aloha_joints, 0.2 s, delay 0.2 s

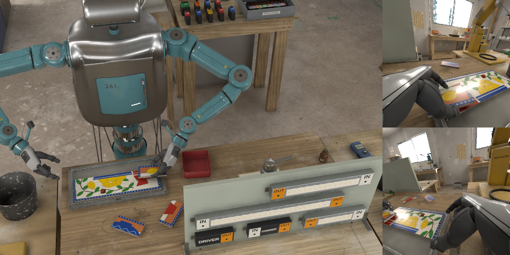R joints 50 89 -76 116 -24 13 153, 419 -283 103, 0 77 -64, 100 0 0, 49, tips 14 3 124, 15 91 126, 6 43 74. L joints 76 54 -108 117 0 -23 131, 445 78 47, -6 -72 -69, -100 8 0, 32, tips 15 -13 124, 15 -77 125, 6 -43 66. Torso joints 283. Base. Camera 1696 -5 1381, -73 14 -67, 19 98 -1
[1.325, 0.934, -1.877, 2.049, 0.003, -0.406, 2.288, 0.33, 0.015, -0.013, 0.124, 0.015, -0.077, 0.125, 0.006, -0.043, 0.066, 0.872, 1.557, -1.321, 2.021, -0.417, 0.223, 2.673, 0.52, 0.014, 0.003, 0.124, 0.015, 0.091, 0.126, 0.006, 0.043, 0.074, 0.283, 0.000, 0.000, 0.000]

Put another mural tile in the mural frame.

[1.350, 0.726, -1.880, 2.131, 0.080, -0.693, 2.343, 0.17, 0.017, -0.035, 0.120, 0.018, -0.054, 0.120, 0.006, -0.043, 0.064, 0.874, 1.560, -1.321, 2.024, -0.420, 0.223, 2.677, 0.51, 0.015, 0.002, 0.124, 0.015, 0.091, 0.126, 0.006, 0.043, 0.074, 0.282, 0.000, 0.000, 0.000]
